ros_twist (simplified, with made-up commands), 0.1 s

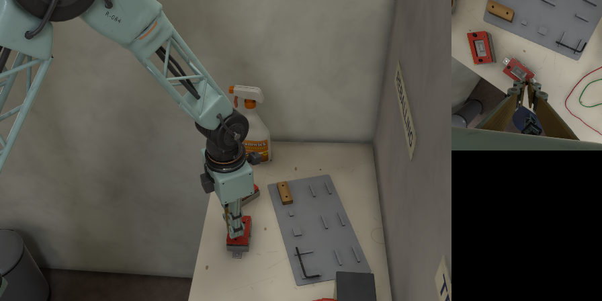R 501 482 85, 0 0 -100, 52 -85 0, 7. Camera 691 -274 1059, -18 72 -67, 98 16 -9

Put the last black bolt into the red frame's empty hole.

twist: {linear: {x: -0.003, y: 0.000, z: -0.004}, angular: {x: 0.02, y: 0.01, z: 0.02}}
gripper: {position: 0.000}
